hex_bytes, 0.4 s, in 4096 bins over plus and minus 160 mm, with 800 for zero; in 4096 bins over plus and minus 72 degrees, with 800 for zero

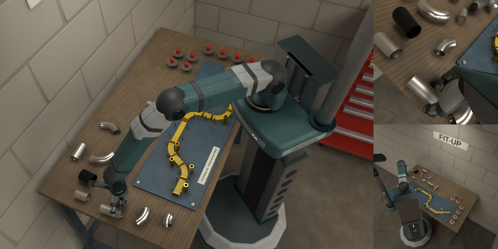R -276 1283 540, -20 80 -57, 26 60 75, 28, tips 15 16 125, 15 75 125, 6 44 74. Base. Camera 2162, 0 80 60, 100 0 0

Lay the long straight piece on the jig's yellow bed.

803824824800800800D2B80687080180275D806800800800800800800
